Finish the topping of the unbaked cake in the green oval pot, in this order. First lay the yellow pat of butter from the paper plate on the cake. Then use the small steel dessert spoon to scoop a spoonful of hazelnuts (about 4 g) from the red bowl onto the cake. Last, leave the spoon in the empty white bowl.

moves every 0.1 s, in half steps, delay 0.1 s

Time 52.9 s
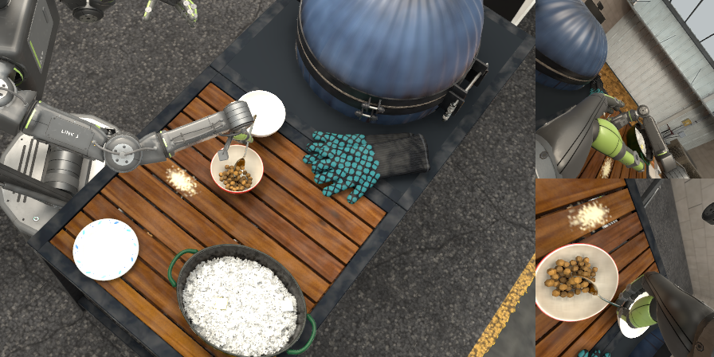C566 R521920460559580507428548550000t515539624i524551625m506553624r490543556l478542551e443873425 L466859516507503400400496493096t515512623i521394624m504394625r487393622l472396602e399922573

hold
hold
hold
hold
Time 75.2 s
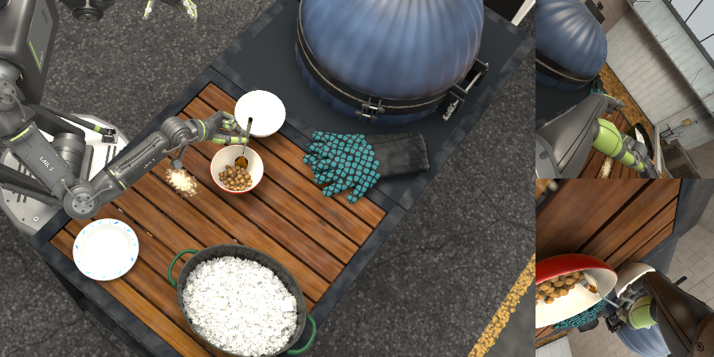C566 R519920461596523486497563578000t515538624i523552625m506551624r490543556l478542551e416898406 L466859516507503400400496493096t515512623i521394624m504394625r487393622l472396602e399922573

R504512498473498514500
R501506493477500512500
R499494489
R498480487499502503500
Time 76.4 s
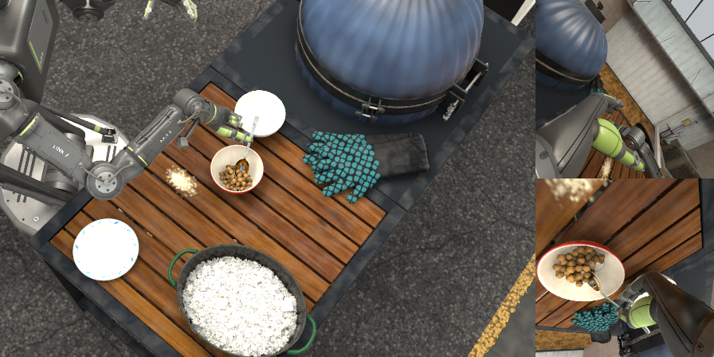C566 R522920460591528469487588545000t516538624i524552625m506550624r490543556l478542551e430891416 L467859516507503400400495493096t515512623i521394624m504394625r487393622l472396602e400922573

R503510510464504505500
R501506506463504503500
R499506503463504503500
R499504503466502504500
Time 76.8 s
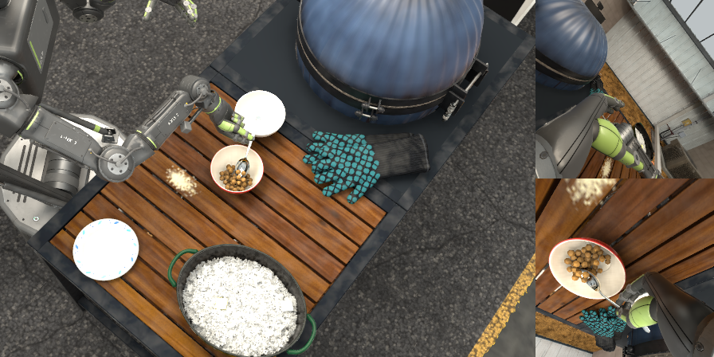C566 R523923462588522459485597520000t515538624i524552625m506550624r490543556l478542551e435889427 L467859516507503400400496493096t515512623i521394624m504394625r487393622l472396602e400922573

R499502503474502502500
R498500501482502500500
R497500499489502501500
hold
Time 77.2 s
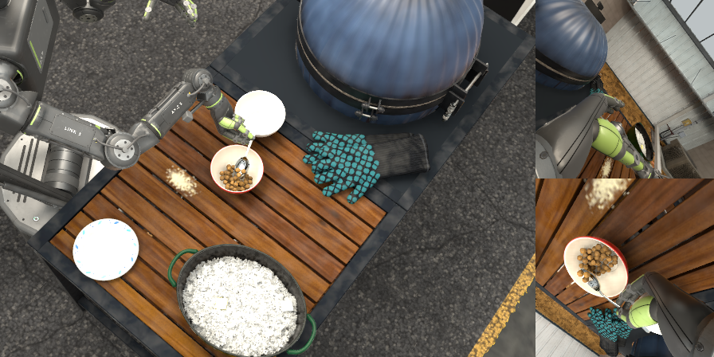C566 R523924463587515454483599500000t515538624i524552625m506550624r490543556l478542551e438887434 L467859516507503400400496493096t515512623i521394624m504394625r487393622l472396602e399922573

hold
hold
hold
R498498496
hold
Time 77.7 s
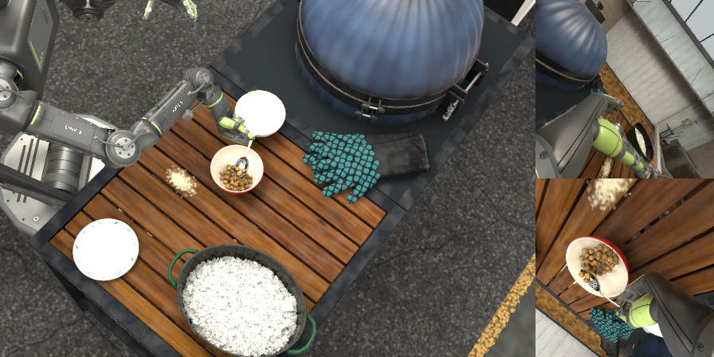C566 R523924463587515453483598498000t515538624i524552625m506550624r490543556l478542551e438887434 L466859516507503400400496493096t515512623i521394624m504394625r487393622l472396602e399922573

R498498496
hold
R497498499
hold
R497494499498500501500
R497486499493500504500
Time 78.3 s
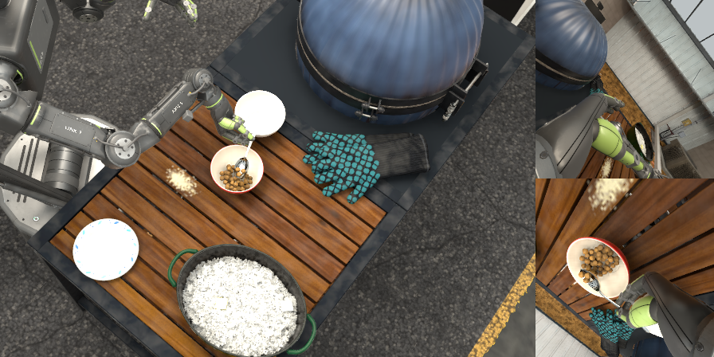C566 R523924462587515453483598498000t515538624i524552625m506550624r490543556l478542551e438887434 L467859516507503400400496493096t515512623i521394624m504394625r487393622l472396602e399922573

R500474500486502507500
R499462498479506513500
R503460476480506510500
R509470433488506504500
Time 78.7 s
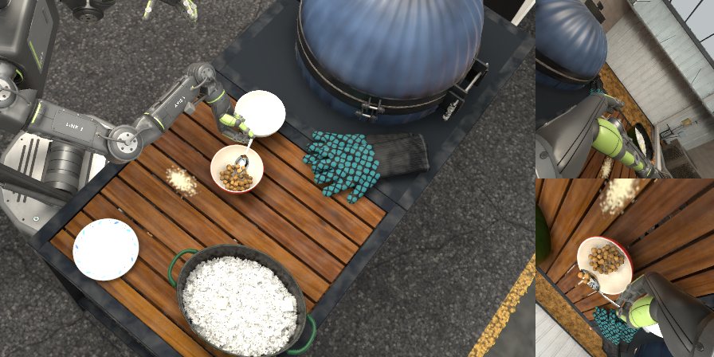C566 R523919462585515450477597489000t515538624i524552625m506550624r490543556l478542551e440884438 L466859516507503400400496493096t515512623i521394624m504394625r487393622l472396602e399922573

R512480400497508499500
R511484389500508496500t499511496m500498499
R511484389500506496500
R512484395500506496500
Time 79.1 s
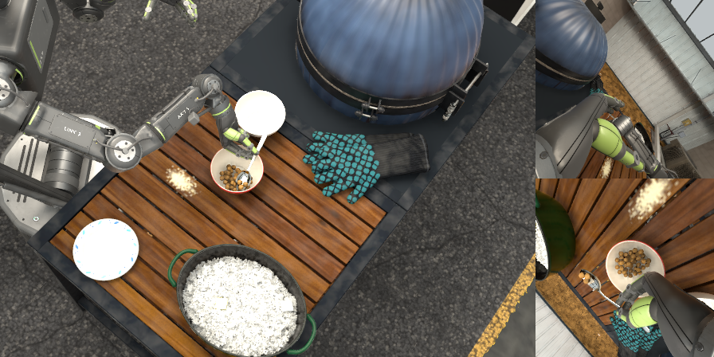C566 R525914443582513445475596486000t515538624i524552625m506550624r490543556l478542551e440881427 L467859516507503400400495493096t515512623i521394624m504394625r487393622l472396602e400922573

R514484394500506496500
R514486394500506496500
R513484393500506496500
R511484394498506496500
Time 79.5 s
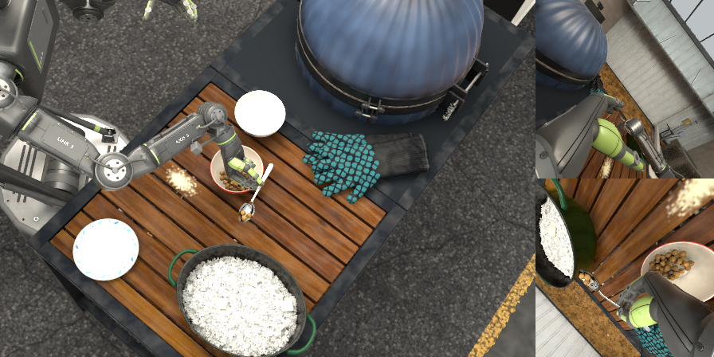C566 R528911420580510441478597487000t515538624i524552625m506551624r490543556l478542551e436879414 L466859516507503400400496493096t515512623i521394624m504394625r487393622l472396602e399922573

R511484394498506496500
R513484393500506496500
R514484394500506496500
R512486395500506496500i498493497
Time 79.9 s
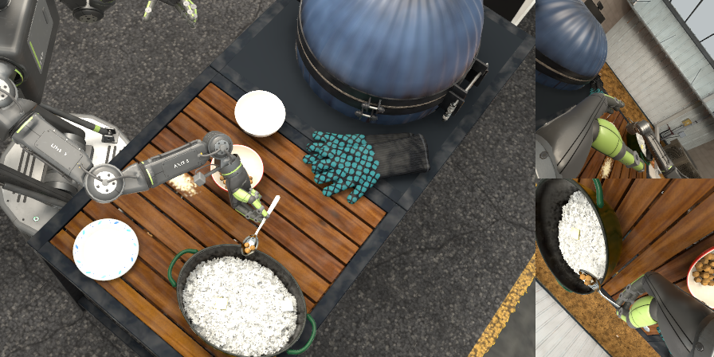C566 R531908395578508438480597488000t515538624i524552625m506551624r490543556l478542551e432876405 L466859516507503400400496493096t515512623i521394624m504394625r487393622l472396602e399922573

R509486408504506494500
R503490436511504490500
R498496465521502485500
R495502480532500479500
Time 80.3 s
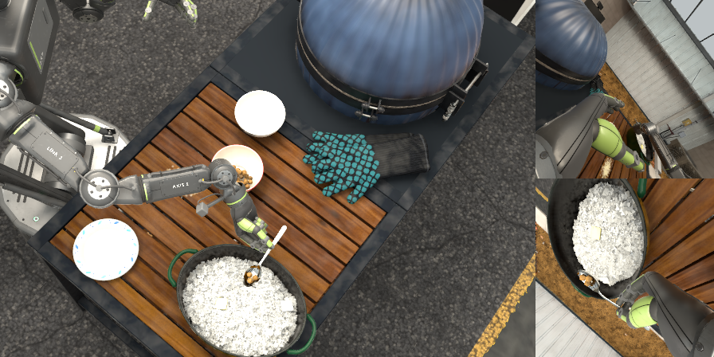C566 R534906376575506435485599492000t515538624i523552625m506551624r490543556l478542551e431873401 L467859515507503400400496493096t515512623i521394624m504394625r487393622l472396602e399922573

R494504492538500474500
R492504493540500473500
R489504492538500474500
R487504488538500474500
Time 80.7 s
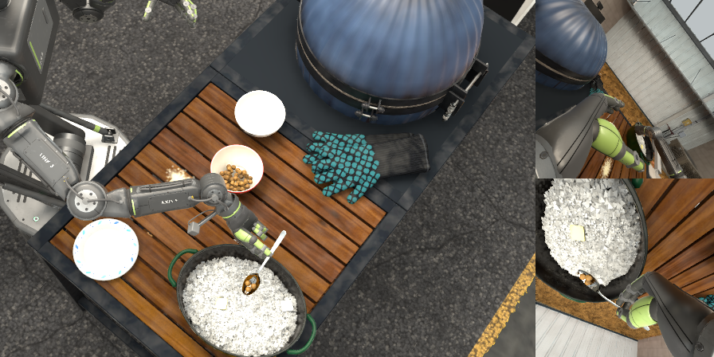C566 R533907372576510436504598519000t515538624i523551625m506551624r490543556l478542551e424875394 L466859516507503400400496493096t515512623i521394624m504394625r487393622l472396602e399922573

R486502485541498475500
R484498481540498473500
R483492480540500473500
R483486480541500475500
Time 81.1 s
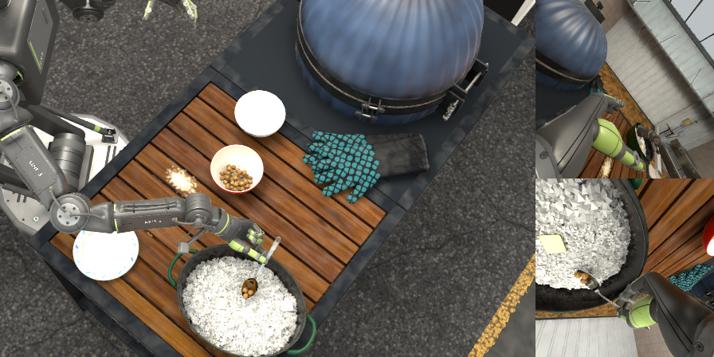C566 R530908369579512440522585547000t515538624i523551625m506551624r490543556l478542551e414878387 L466859515507503400400496493096t515512623i521394624m504394625r487393622l472396602e399922573

R482480478538500474500
R482478478537500475500
R482478478536500477500
R484480481530500480500i499495498m500496498
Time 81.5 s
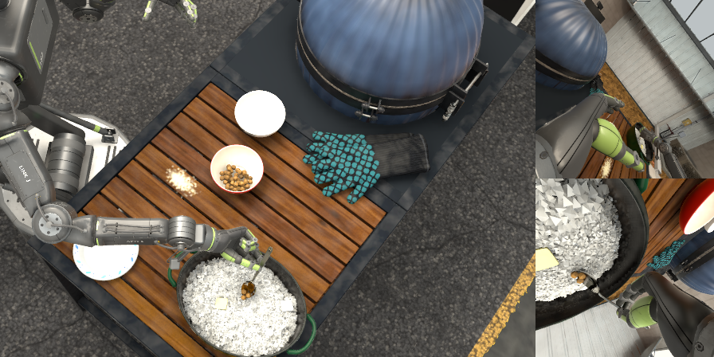C566 R527905364581514444537562569000t515538624i523551625m506551624r490543556l478542551e406878382 L466859515507503400400496493096t515512623i521394624m504394625r487393622l472396602e400922573

R487484487523500484500
R491488491514500488500
R496492496508500494500
hold
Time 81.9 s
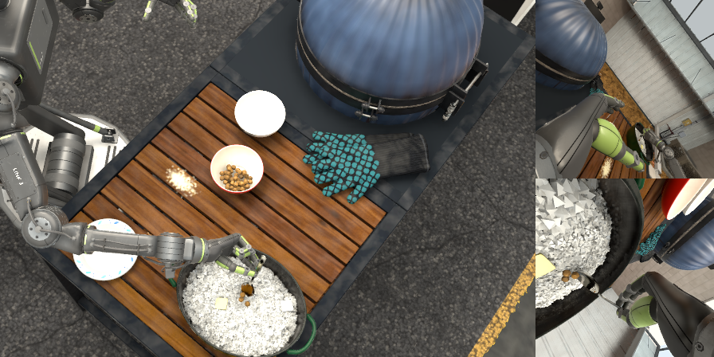C566 R524902360583513446544543579000t515538624i523551625m507551624r490543556l478542551e401879380 L466859515507503400400496493096t515512623i521394624m504394625r487393622l472396602e400922573

hold
R497498504
hold
hold
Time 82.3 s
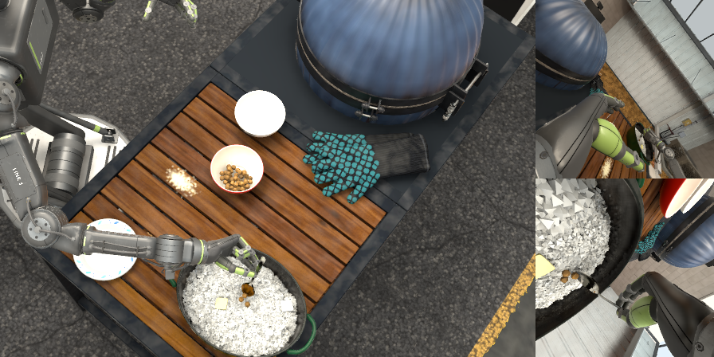C566 R524902359583514446545541579000t515538624i523551625m507551624r490543556l478542551e401880380 L467859515507503400400496493096t515512623i521394624m504394625r487393622l472396602e400922573

hold
R498494505
hold
hold
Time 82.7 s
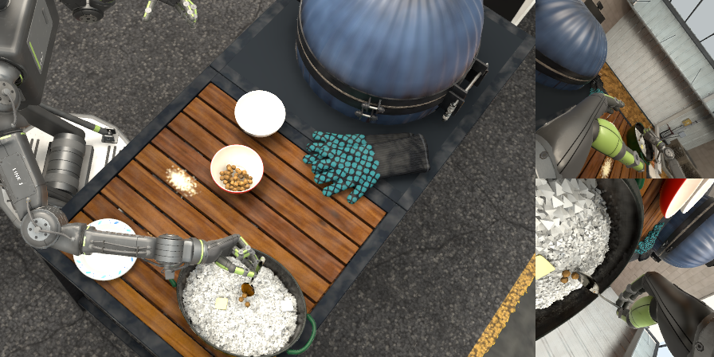C566 R524901360583514446544541579000t515538624i523551625m507551624r490543556l478542551e401879380 L466859515507503400400496493096t515512623i521394624m504394625r487393622l472396602e400922573

hold
hold
hold
hold
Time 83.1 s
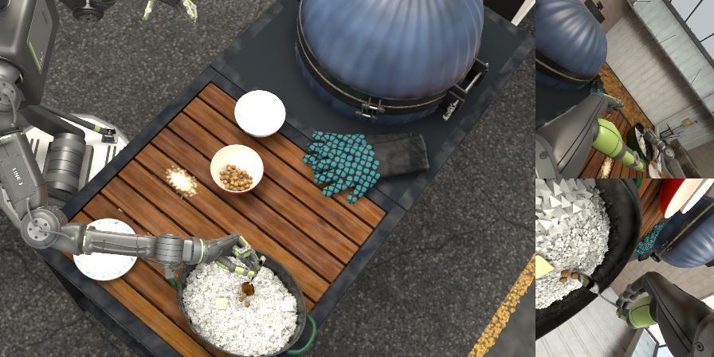C566 R524901360583514446544541579000t515538624i523551625m507551624r490543556l478542551e401879380 L466859515507503400400496493096t515512623i521394624m504394625r487393622l472396602e399922573

R497496504
hold
hold
hold
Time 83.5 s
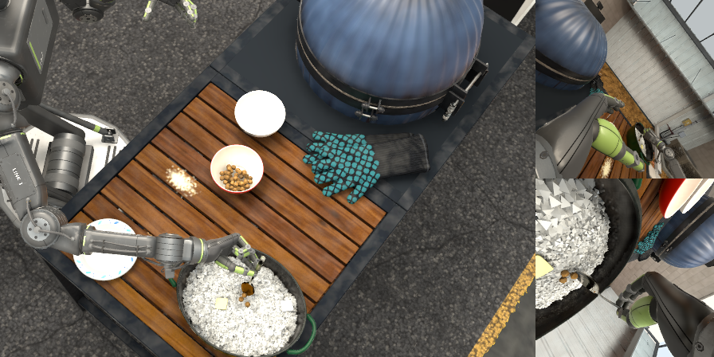C566 R524901360583514446544542579000t515538624i523551625m507551624r490543556l478542551e401879380 L466859515507503400400496493096t515512623i521394624m504394625r487393622l472396602e399922573

hold
hold
hold
hold
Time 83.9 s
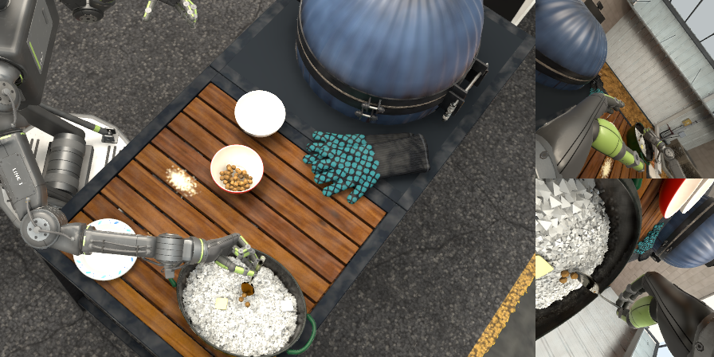C566 R524901360583514446544542579000t515538624i523551625m507551624r490543556l478542551e401879380 L466859515507503400400496493096t515512623i521394624m504394625r487393622l472396602e399922573

hold
hold
hold
hold
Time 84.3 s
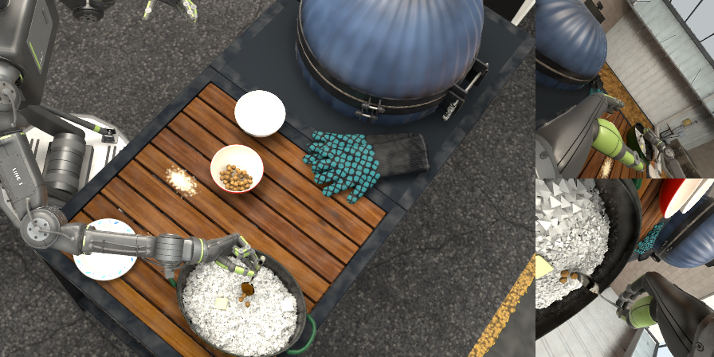C566 R524901360583514446544541579000t515538624i523551625m507551624r490543556l478542551e401879380 L466859515507503400400496493096t515512623i521394624m504394625r487393622l472396602e399922573

hold
Rt501511496i499496498m499495497
hold
hold
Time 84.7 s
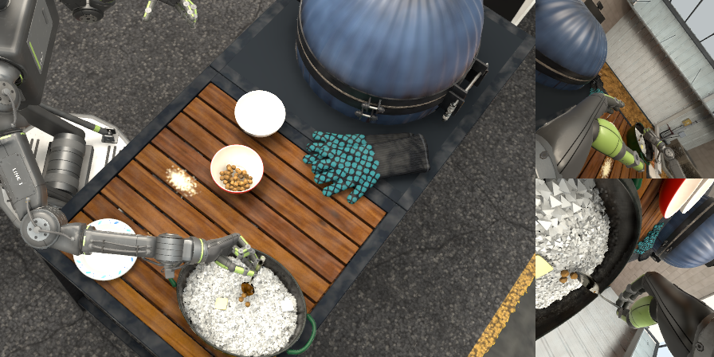C566 R524901360583514446544541579000t515538624i523551625m507551624r490543556l478542551e401879380 L466859515507503400400496493096t515512623i521394624m504394625r487393622l472396602e399922573

hold
hold
hold
hold
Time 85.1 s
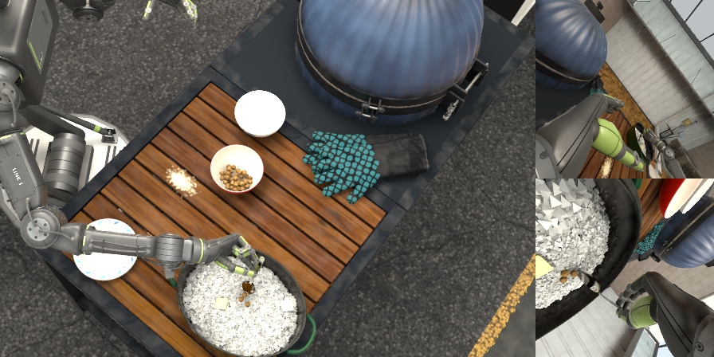C566 R524901360583514446544541579000t515538624i524552625m506551624r490543556l478542551e401879380 L466859515507503400400496493096t515512623i521394624m504394625r487393622l472396602e399922573

hold
hold
hold
hold
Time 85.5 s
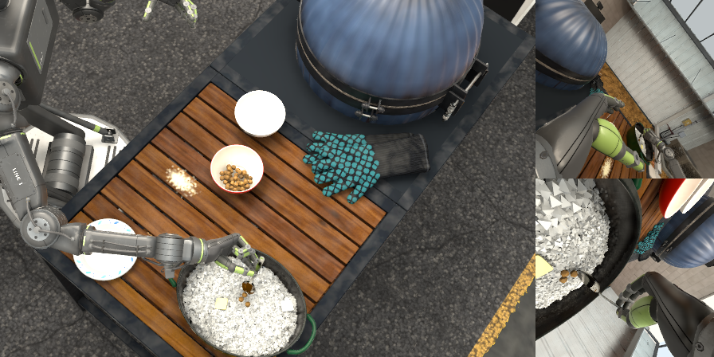C566 R524901360583514446544541579000t515538624i524552625m506551624r490543556l478542551e401879380 L466859515507503400400496493096t515512623i521394624m504394625r487393622l472396602e399922573

hold
hold
R499488521500496500500e500490496
R499476543501492502500
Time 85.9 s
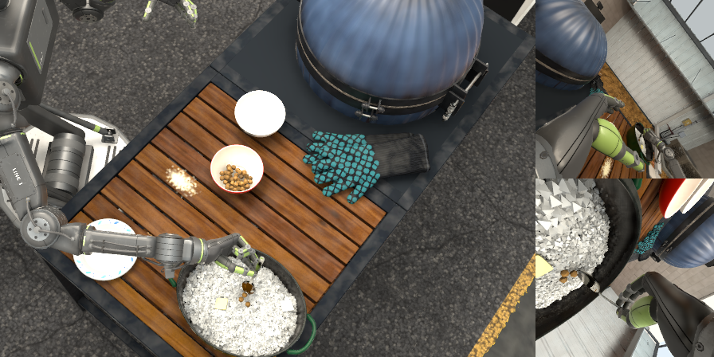C566 R524901360583514446544541579000t515538624i524552625m506551624r490543556l478542551e401879380 L466859515507503400400496493096t515512623i521394624m504394625r487393622l472396602e399922573

R501460569500486504500
R500454589496482506500
R501454605496480506500
R503460613496478506500
